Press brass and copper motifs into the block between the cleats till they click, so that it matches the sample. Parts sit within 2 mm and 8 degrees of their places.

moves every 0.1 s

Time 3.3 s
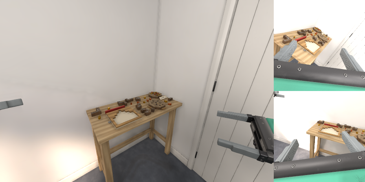C519 R568557314419509558555474579110e637638255 L399541325554507584582472450110e346554191 E496519

R500499499500500500491 L500499499500500500460
R501501500 L500499499500500500460
R501504502499500501487 L501499499500500500460
R501513505496500501500 L501499499500500500460
R501522510492501502491 L501499499500500500460
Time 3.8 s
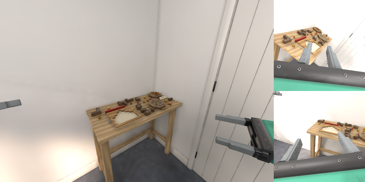C519 R568561315419510558555478580082e636639254 L399541325554507584582472450026e346553191 E496519

R502534514489501503500 L500499499500500500464
R502544516486501504491
R502552515484502504500
R502555512483503504490
R501557507483503503500
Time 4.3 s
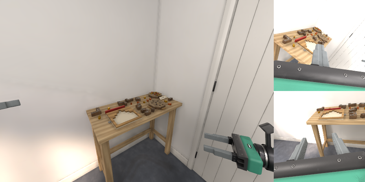C519 R568586323420519557558504581063e627650242 L399541325554507584582471450000e346553191 E496519

R501558504484502503491
R501558500484502503500
R501559497484503502490
R501557492485503502500
R501557489485504502491
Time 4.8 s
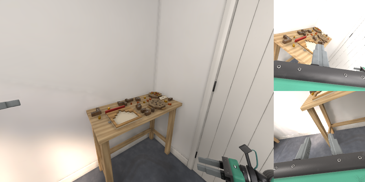C519 R568617322421531553561529574035e618657222 L399541326554507584582471450000e346553191 E496519

R500557487486504501500
R500556485487504500495
R501556482487504500500e480500462
R501555480488504499500e479499462
R501555478489505498500
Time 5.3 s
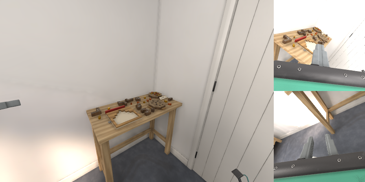C519 R568644314424541551565544562030e607658201 L399541326554507584582471450000e346553191 E496519

R501554477490505497500
R501553476491505496500
R501553475492505495500
R501554474493505493500
R500554474495505491500e474491469
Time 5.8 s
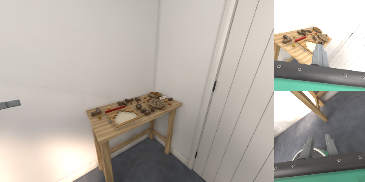C519 R568675301434556550575546548030e596653183 L399541326554507584582471450000e346553191 E496519

R500553476497505489500e471491472
R500552478499504487500e471491475
R499550480502503484500
R498549482504502482500
R495545482504500482500
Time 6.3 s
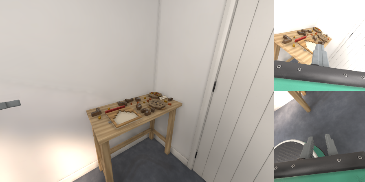C519 R567699291452569554586526544030e581649170 L399541326554507584582471450000e346553191 E496519

R492540481504498482500
R490533482504497484500
R490525485504496487500
R493517489502497491500
R496510494501498494500
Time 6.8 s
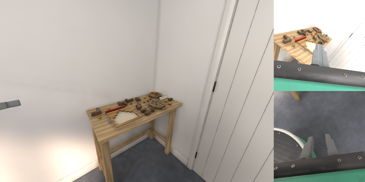C519 R562715283467576557587501549030e570645163 L399541326554507584582471450000e346553191 E496519

R498504498
hold
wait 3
L502499499
hold
hold
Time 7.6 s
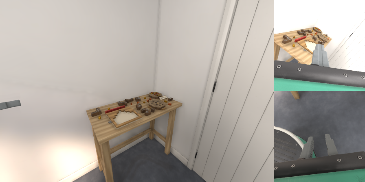C519 R561716282469576557587499550030e569645163 L399541325554507584582471450000e346553191 E496519

hold
hold
L503501500
L506506500498502500500e498504504
L509513501495504500500e496507509
R500500499 L513521501493506501500e494510511
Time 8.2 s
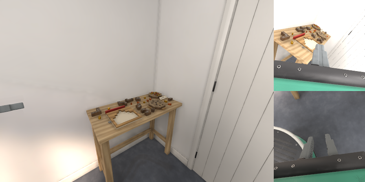C519 R561716282469576557587499550030e569645163 L401545326557511582580469448000e346555193 E496519

L517529501490507501500e493512516
L520536501488507502500e491517518
L521542501485507503500e491518523
L522548500483507505500e491520526
L523553500481506507500e491519529
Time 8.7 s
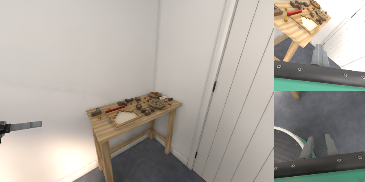C519 R561716282469576557587499550030e569645163 L411567326565533568575460448000e341563203 E496519

R501500500 L521556501480504509500e492519534
L518557502479501511500e493519538
L514557504480498513500
L510553506482495515500
L506549508484492516500e498517544
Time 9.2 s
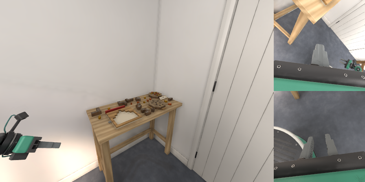C519 R561716282469576557587499550030e569645163 L419596329553567552585462464000e338573222 E496519

Re500499501 L502542511487489517500e501513544
L499534515491486518500e502510543
L497526517496484517500e506508543
L496518518500483516500e507505540
L496510519503482514500
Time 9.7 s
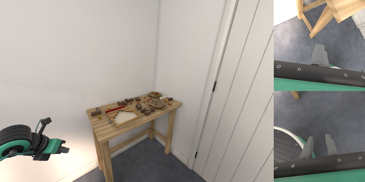C519 R561716282469576557587499550030e569645163 L418610336521582553598483489000e340578244 E496519

L497503519505483512500
L499499517507485510500e509502531
Re497499500 L499496514508487508500e508499525
L500494511508489506500e508499521
L501494509507492504500e507501517
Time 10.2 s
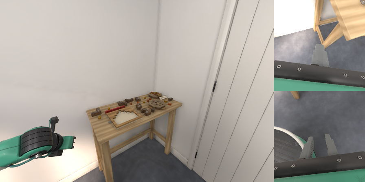C519 R561717282469576557587499550030e568645163 L416611345491576564599499515000e344580258 E496519

L501494506505494503500e503499511
L501497503
L501497501501499500500
L501499499501500500500
hold
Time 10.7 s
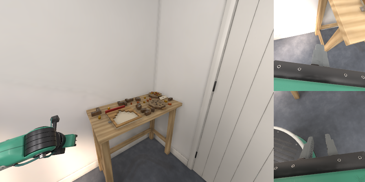C519 R561716282469576557587499550030e568645163 L417609347487573567598500519000e346579261 E496519

L501499499
R500499500 L501498500
R500496500e500495500 L501495499e500496500
R500490500e500489500 L501489499e500490500
R501484499e501483500 L501483499e500483500
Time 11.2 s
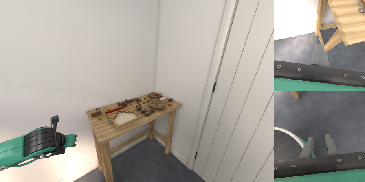C519 R561716282469576557587499550030e568645163 L417609347487573567598500519000e346579261 E496519

R501479499e500480499 L501478499e500479500
R501474500e500477499 L501473499e500477501
R500472500e499476499 L501472499e500476501
R500474500e500476499 L501473499e500476501
R500476499e500477499 L501475500e500477500
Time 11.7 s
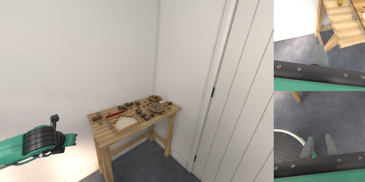C519 R561715282469576557587499550030e568646162 L417608346487573567598500519000e346580262 E496519

R501478499e500478499 L501476500e500478500
R501478499e500478500 L501477499e500479500
R501478500e500478500 L501477499e500478500
R500477500e500478500 L501477499e500477500
R500478500e500478500 L501477499e500478500
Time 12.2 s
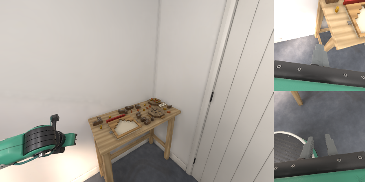C519 R561714282469576557587499550030e568645162 L417608347487573567598500519000e346579262 E496519

R500479499e500478500 L501478499e500479500
R501478499e500478500 L500477499e500478500
R501478499e500478500 L501477499e500478500
R501477500e500478500 L501477499e500478500
R500478500e500478500 L501477499e500478500
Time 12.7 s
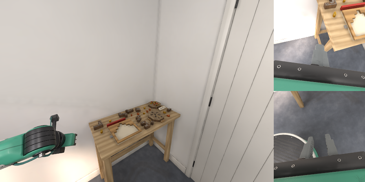C519 R561715282469576557587499550030e568644162 L417608347487573567598500519000e346578262 E496519

R500480500e500478500 L501479500e500478500
R501484499e500479501 L501483499e500479500
R501489499e500485501 L501489499e500486500
Re500494500
hold
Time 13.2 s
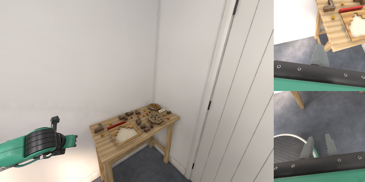C519 R561717282469576557587499550030e568645163 L417610347487573567598500519000e345579261 E496519

hold
hold
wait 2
B502497501
B506491502
B511484503
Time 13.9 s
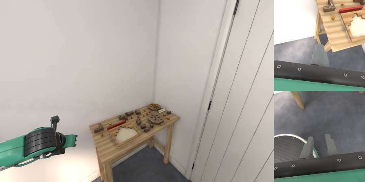C519 R562716282469576557587498550030e569645163 L417610347487573567598500519000e346579262 E496519

B515478504
B519473506
B523467507
B527462508
B530457509
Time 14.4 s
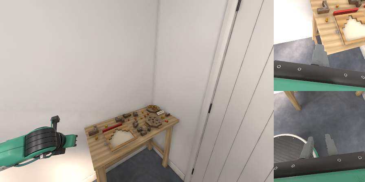C519 R562716282469576557587498550030e569645163 L417610347487573567598500519000e346579262 E496519

B533453510
B536449511
B538446512
B540443513
B542441513
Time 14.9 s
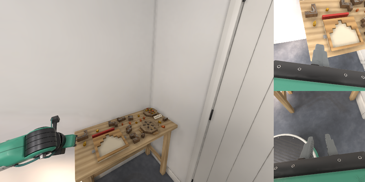C519 R561716282469576557587499550030e568645163 L417610347487573567598500519000e346579262 E496519

B543439513
B544439513
B544438513
B544439513
B543439513
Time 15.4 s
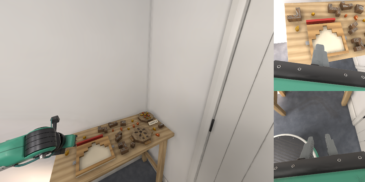C519 R561716282469576557587499550030e568645163 L417610347487573567598500519000e346579261 E496519

B542441513
B540443512
B538446512
B535450511
B533453510
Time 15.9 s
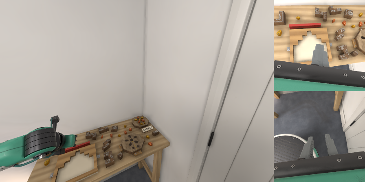C519 R561716281469576557587499550030e568645162 L416610346487573567598500519000e345579261 E495519

B530457509
B526462508
B522468507
B519473506
B515479504
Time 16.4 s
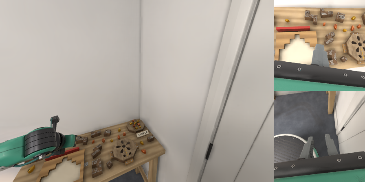C519 R561716281469576557587499550030e569644163 L416609346487573567598500519000e346579262 E495519

B510485503
B506492502
hold
hold
hold
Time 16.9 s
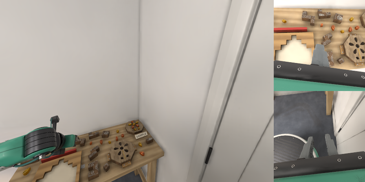C519 R561716281469576557587499550030e568644162 L417610346487573567598500519000e345579261 E496519

hold
hold
hold
hold
E501501
E512514
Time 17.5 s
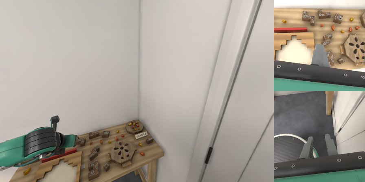C519 R561716282469576557587499550030e568645163 L417610347487573567598500519000e346579261 E496519

E535541
E561572
E577592
E576591
E556567
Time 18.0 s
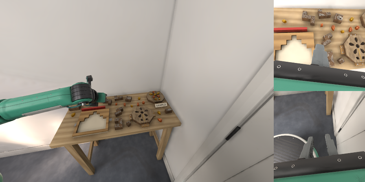C538 R575708263486576563597499524030e548636147 L453601365506573568600500491000e362570303 E511538

hold
hold
hold
hold
hold
hold
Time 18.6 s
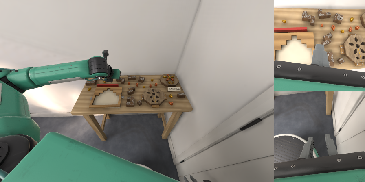C546 R578704255493576564599499513030e540633143 L469598370513573567598500481000e371567318 E518545

L503502502
L507507506500500500510
L513514512500500500508
L518520518500499500511
L524526524
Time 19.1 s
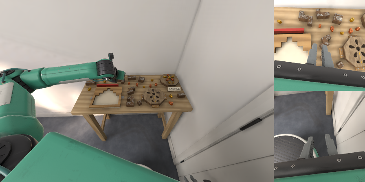C546 R578704255493576564599499513030e540633143 L474603376513573567598500481013e376570323 E518545

L528530528500499500506
L529533530e532515522
L530534531500499500507e533515521
L529533531500499500500e534516519
L529533531500499500506e536516518
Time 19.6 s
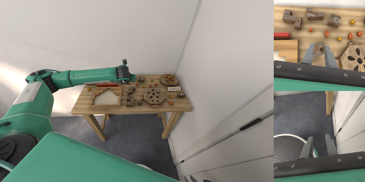C546 R578704255493576564599499513030e539633143 L490623393511574566599500483032e392578333 E518545

L528533531500499500500
L526532530500499500507
L521530527500499500500
L516526525500499500504
L510522520500499500500
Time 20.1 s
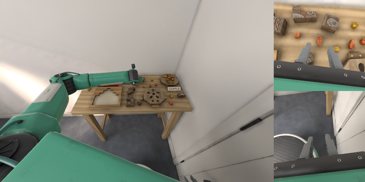C546 R578704255493576564599499513030e539633142 L501639408510575565599500485043e408586339 E518545

L505517516
L502511510
L500506506
L500502502
hold
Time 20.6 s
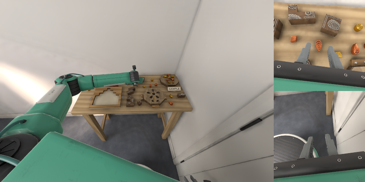C546 R578704255493576564599499513030e539632142 L502644412510575566599500486043e412589340 E518545

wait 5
L500498499
hold
hold
hold
L500502501500499500494
L500506504500499500490
L501511507500499500500
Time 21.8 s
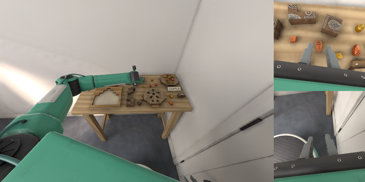C546 R578704255493576564599499513030e539632142 L502645414509575566599500487033e413590340 E518545

L501514510500499500500
L501514511
L501512510
L501509507500500500500
L500505504
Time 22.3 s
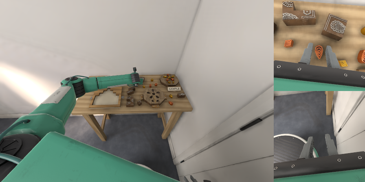C546 R578704255493576564599499513030e539632142 L502652418508575565599500487033e417593340 E518545

L500502502
Le503497502
hold
L500497499500500500483
L500499499
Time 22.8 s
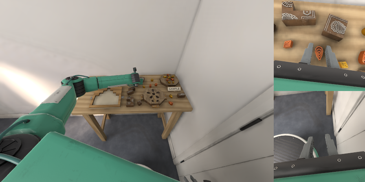C546 R578704255493576564599499513030e539632142 L502653419508575565599500488021e417592341 E518545

L500499499
hold
hold
L500499499500500500495
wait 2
L500495499
L500489498
L502480497
L505474495
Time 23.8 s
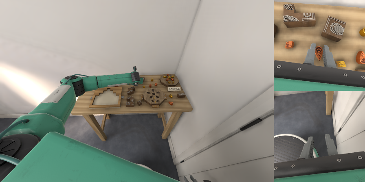C546 R578704255493576564599499513030e539632142 L503649418508576565599500487020e417591341 E518545

L511469490
L518469482500501500500
L527475473500502500500
L534481467
L538489464500502500500e523498506
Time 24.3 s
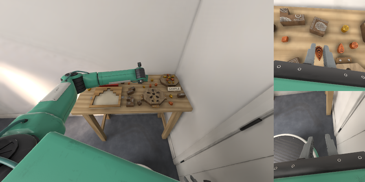C546 R578704255493576564599499513030e539633142 L511637410510575565599500486020e421587343 E518545

L538495464500502500500
L535501466500503500500
L532505469
L526506474500502500500
L520506479500502500500
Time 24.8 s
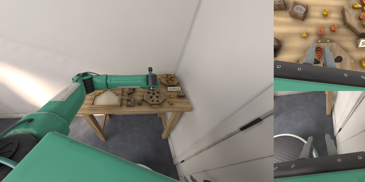C546 R578704255492576564599499513030e539632142 L531637392512576564598500482020e432590344 E518545

L514504485
L509502490500501500500
L505500495
hold
L499499499
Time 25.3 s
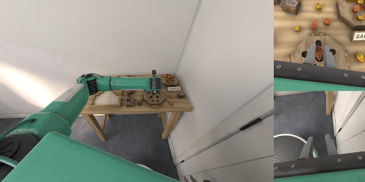C546 R578704255492576564599499513030e539632142 L535638388513576564598500480020e436591344 E518545

L499499499
hold
hold
L500500502
L501501506
L502503511
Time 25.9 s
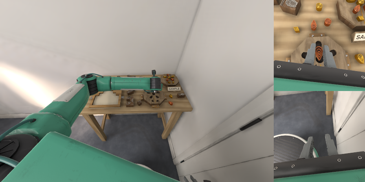C546 R578704255492576564599499513030e539632142 L535639389513576564598500480020e436591344 E518545

L503505514
L503507513501499500500
L502507510
L501507505e503500500
L500507501
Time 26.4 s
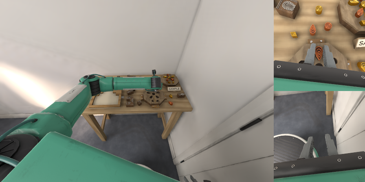C546 R578704255492576564599499513030e539632142 L537642395512575565598500481020e439592344 E518545

L499507499
L499506499
L500505499
L500503499
hold
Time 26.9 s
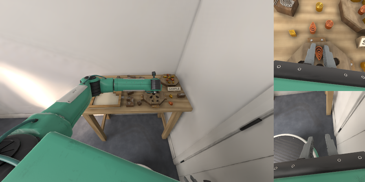C546 R578704255492576564599499513030e539632142 L537646395512575565598500481020e439593344 E518545

hold
hold
L500500499500500500510
L500500499500500500508
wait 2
L499498499
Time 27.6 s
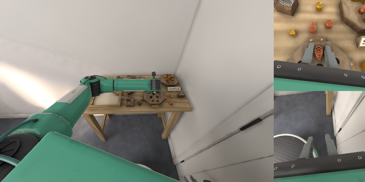C546 R578704255492576564599499513030e539633142 L537647395512575565598500481028e439594344 E518545

L499495499
L500492499
L500491498
L500492497
L499494498
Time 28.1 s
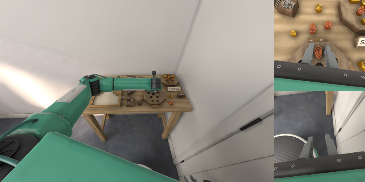C546 R578704255492576564599499513030e539632142 L537644394512575565598500481028e439592344 E518545

hold
hold
L500499499500500500472
hold
hold
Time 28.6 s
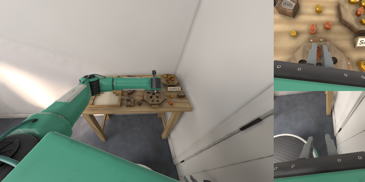C546 R578704255492576564599499513030e539632142 L537643394512575565598500481002e439592344 E518545

hold
hold
L499502499
L499504499
L499507500
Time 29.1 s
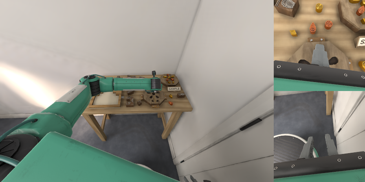C546 R578704255492576564599499513030e539632142 L536644394512575565598500481000e439593344 E518545

L500509500
L500511499
L500514498
L500516499
L500517499
